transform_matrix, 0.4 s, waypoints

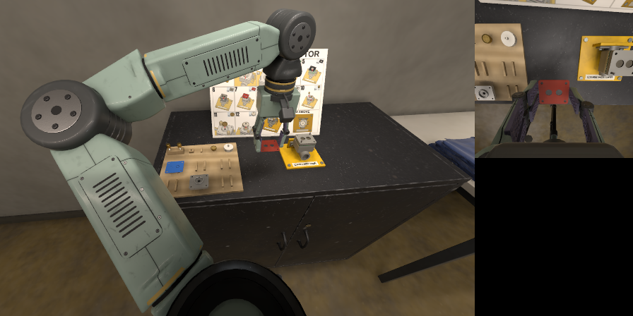R 607 -96 115, 0 1 -100, 9 -100 -1, 54. Camera 237 -1 422, 71 -1 -71, -2 -100 0
matrix: 0.996 0.085 -0.002 0.607 0.085 -0.996 0.005 -0.096 -0.002 -0.005 -1.000 0.115; gripper: 0.054

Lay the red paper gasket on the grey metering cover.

matrix: 0.996 0.085 0.004 0.649 0.085 -0.996 0.000 -0.183 0.004 0.000 -1.000 0.127; gripper: 0.051
